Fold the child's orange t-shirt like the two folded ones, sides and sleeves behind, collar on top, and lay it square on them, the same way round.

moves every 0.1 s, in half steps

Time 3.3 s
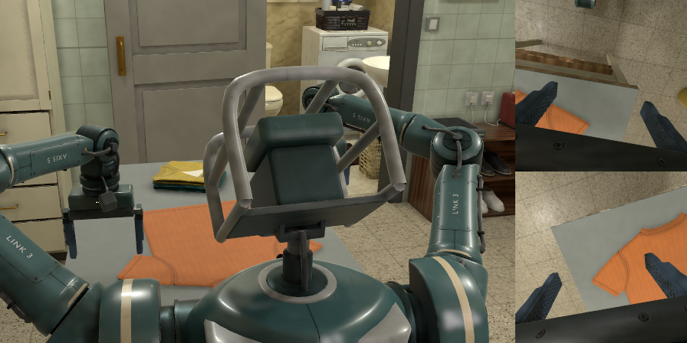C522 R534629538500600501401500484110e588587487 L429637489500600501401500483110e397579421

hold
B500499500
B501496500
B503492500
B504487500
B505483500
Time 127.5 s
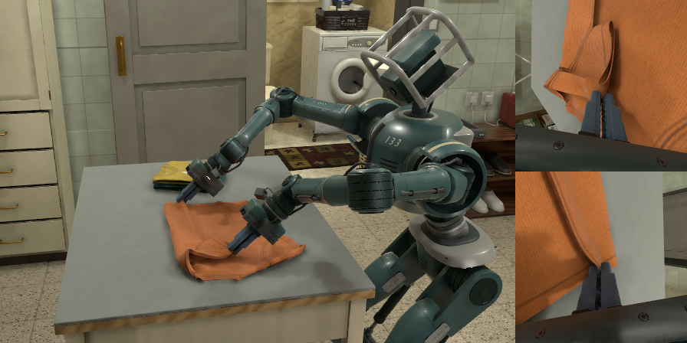C522 R444676635428567483435426485003e523618704 L485675560427567484565574514004e556611505

hold
hold
hold
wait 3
L502500500
hold
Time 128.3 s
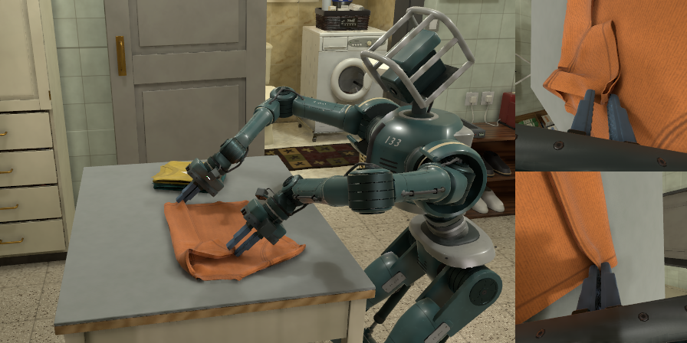C522 R444676635428567483435426485003e523618704 L485675560427567484565574514018e556611505

L504500500
L506498502500500498500
L510498503
L514498505502502496500
L520498503502500494500
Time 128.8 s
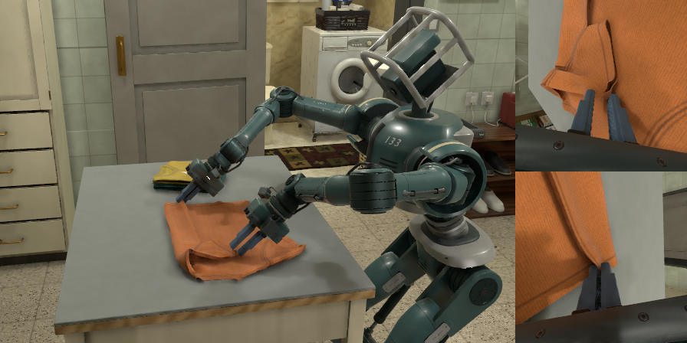C522 R444676635428567483435426485003e523618704 L488675560429569485567573515018e556611505

L522494505500500494500
L524494505500500496500
L522494505500500496500
L516492503500500496500
L510488503502500494504
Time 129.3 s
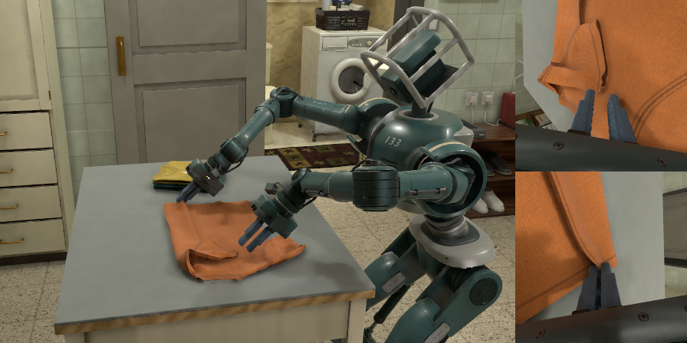C522 R444676635428567483435426485003e523618704 L493673562432571485570570515019e558609504

L504484498503500490500
L498476496503500486500
L494468496503500486500
L490462495503500486504
L488460493503500486500
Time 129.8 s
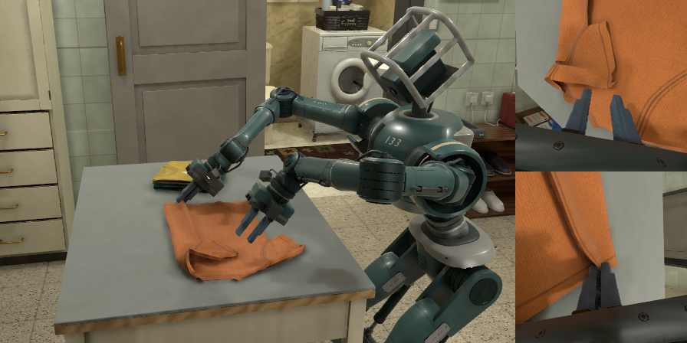C522 R444676635428567483435426485003e523618704 L492665560441579487578561517026e560605503

L487464491503500486500
L487472491503500486500e504482504
L485480491503500486500e500486506
L483488491503500490500e498494504
L481494491502500492503
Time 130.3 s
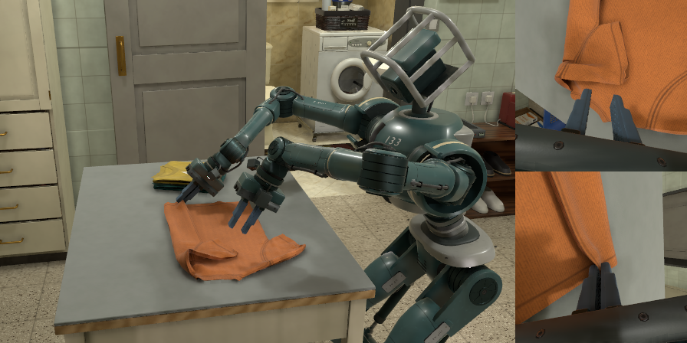C522 R444676635428567483435426485003e523618704 L488659558450586489584551518026e560601504

L479496491502500492500
L477496491502500492504
L475498488500500492500
L471498488500500492505
L469496488502500492500
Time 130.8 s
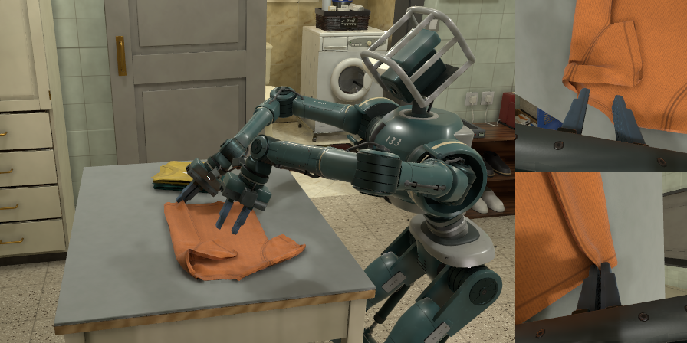C522 R444676635428567483435426485003e523618704 L481659555457590490588544519031e558602506

L467496486502500492500
L465498486500500492500
L463500488500500494500
L461500488502500494500
L459500485502500492503
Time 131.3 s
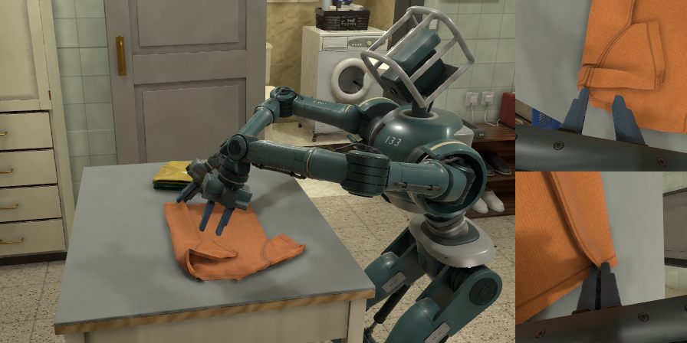C522 R444676635428567483435426485003e523618704 L472658552463593492591538520031e553604511

L457498485502500492500
L463498488500500494500
L480500493
L494500498
hold
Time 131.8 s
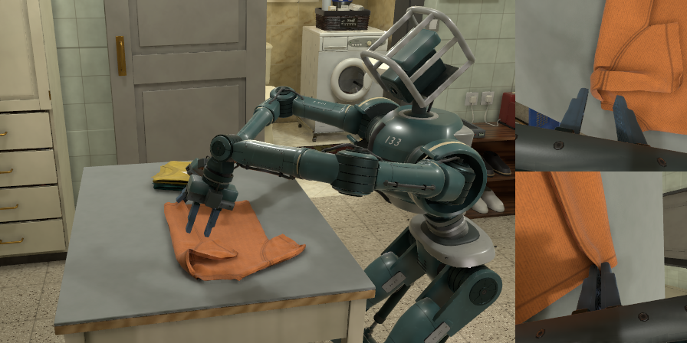C522 R444676635428567483435426485003e523618704 L466658550467594492592534520034e549606516

hold
hold
hold
L490512497502500496500
L478522495502500494503
L476530495500500492500
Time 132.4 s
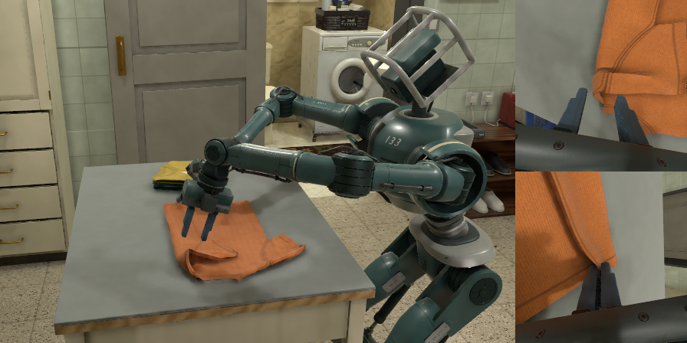C522 R444676635428567483435426485003e523618704 L463661549469595493593531520037e548608518

L480526495500500492500
L486524497502500492500
L490522497502500494500
L496522500
L498520500500500498500
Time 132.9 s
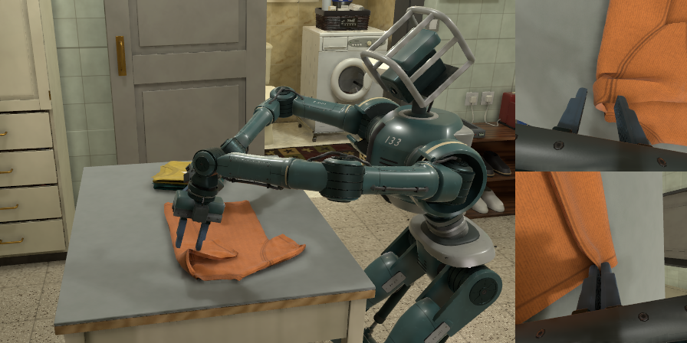C522 R444676635428567483435426485003e523618704 L460667548475597494594526521037e544612522

L498518498
L500518500
L500518500
L500514500
L498508500
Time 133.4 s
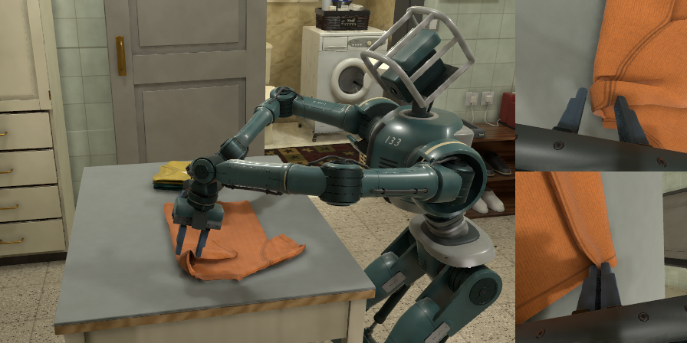C522 R444676635428567483435426485003e523618704 L460671548475597494594525521037e544615522

hold
L500500500
L500500500500500500494
hold
L500500500
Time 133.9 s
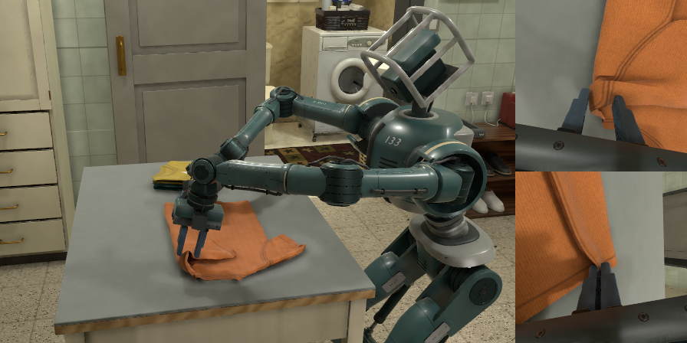C522 R444676635428567483435426485003e523618704 L460672548475597494594526521031e543615523

L502500500
L502500500500500500493
hold
hold
L500500500500500500490
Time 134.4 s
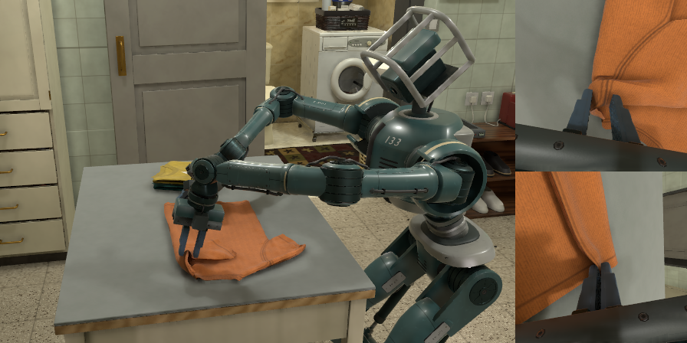C522 R444676635428567483435426485003e523618704 L460672548475597494594526521020e544615522

L500500500500500500490
hold
L500500500500500500503
L500500500500500500495
hold
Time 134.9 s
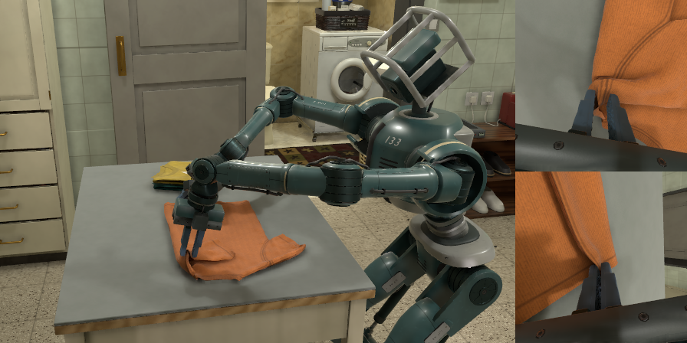C522 R444676635428567483435426485003e523618704 L460672548475597494594526521013e544615522

hold
hold
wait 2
L502500500500500500495
hold
hold
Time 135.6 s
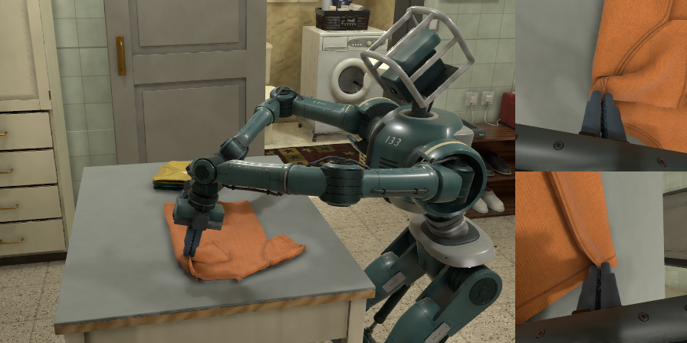C522 R444676635428567483435426485003e523618704 L461672548475597494594526521003e544615522

hold
hold
L500500500500500500490
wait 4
L502500494
L503500488
L503500484
L503500484
L503500486
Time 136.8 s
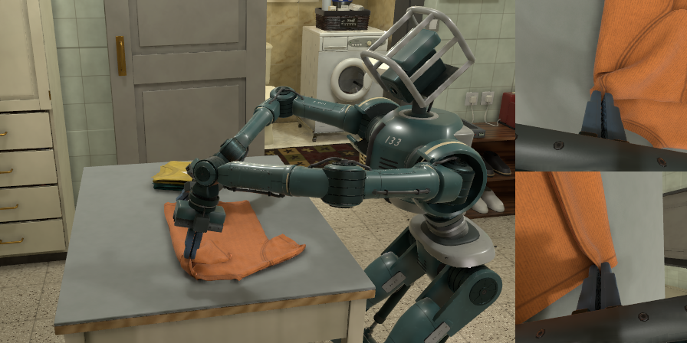C522 R444676635428567483435426485003e523618704 L461672546475597494594526521003e545615520

L503500486
L505502486500500502500
L505504484500500504500
L505504486498500506500
L505504486
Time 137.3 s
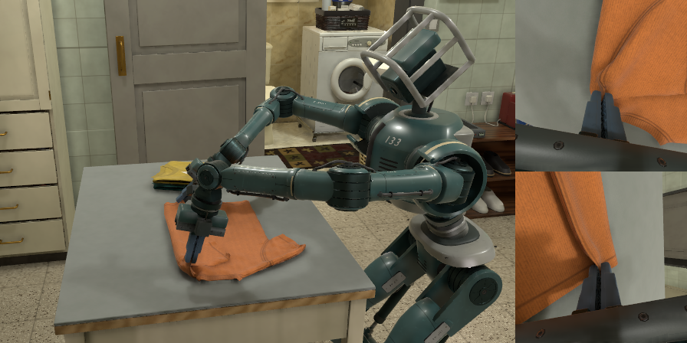C522 R444676635428567483435426485003e523618704 L462672542473596494594528520003e547615516

L505506490500500504500
L505506490500500504500
L505506490500500506500
L502504494498500506500e511492489
L502504494498500506500
